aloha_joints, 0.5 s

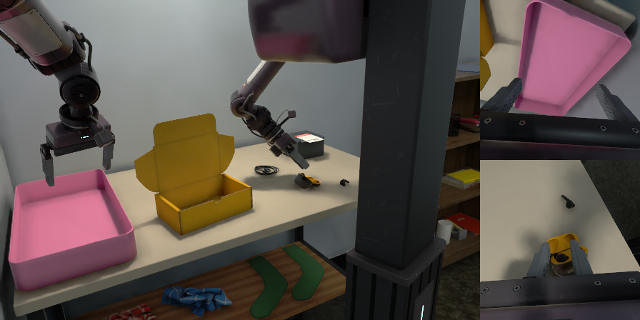R joints 66 14 -133 47 -82 20 66, 350 -316 62, -59 -36 -72, -75 57 33, 29. L joints -3 84 -23 121 -45 -29 109, 426 351 221, 42 0 -91, 0 100 0, 110. Torso joints 932. Base. Camera -373 616 500, 70 -63 -33, -68 -73 -5
[-0.051, 1.460, -0.402, 2.106, -0.793, -0.498, 1.894, 1.00, 1.155, 0.246, -2.325, 0.818, -1.434, 0.340, 1.147, 0.27, 0.932, 0.000, 0.000, 0.000]

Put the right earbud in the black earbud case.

[-0.051, 1.461, -0.402, 2.105, -0.793, -0.497, 1.894, 1.00, 1.258, 0.318, -2.305, 0.976, -1.477, 0.324, 1.185, 0.37, 0.932, 0.000, 0.000, 0.000]
